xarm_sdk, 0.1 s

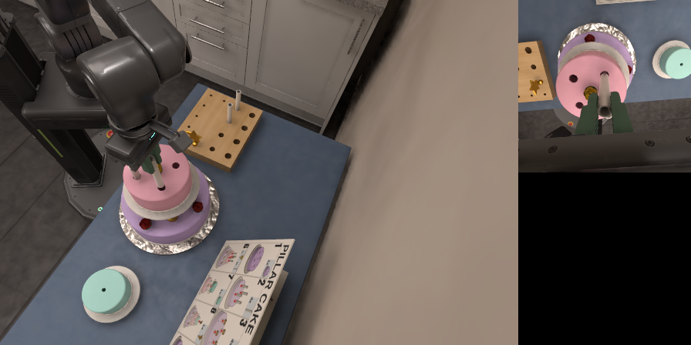R 307 -446 335, 0 0 -100, -50 -87 0, 14. Base. Camera 427 -753 869, 14 46 -88, 99 -9 11
arm.set_servo_cartesian([306.7, -445.6, 334.7, 180.0, 0.2, -29.7])
arm.set_gripper_position(110)
base.move(0.0, 0.0, 0.0)

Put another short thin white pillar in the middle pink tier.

arm.set_servo_cartesian([306.6, -445.9, 315.2, 179.9, 0.2, -29.7])
arm.set_gripper_position(64)
base.move(0.1, 0.2, 0.0)
